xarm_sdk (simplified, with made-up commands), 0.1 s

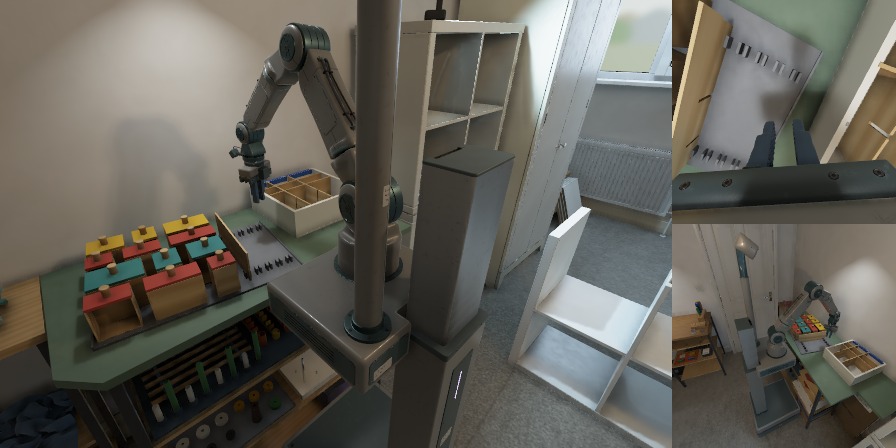R 574 -11 156, 1 0 -100, 37 -93 0, 20. Base. Camera -382 501 617, 65 -59 -48, -68 -74 -2
arm.set_servo_cartesian([573.8, -11.0, 156.1, 179.8, -0.5, 21.6])
arm.set_gripper_position(151)
base.move(0.0, 0.0, 0.0)

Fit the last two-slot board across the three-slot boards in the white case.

arm.set_servo_cartesian([558.5, 30.2, 156.7, 179.8, -0.2, 7.8])
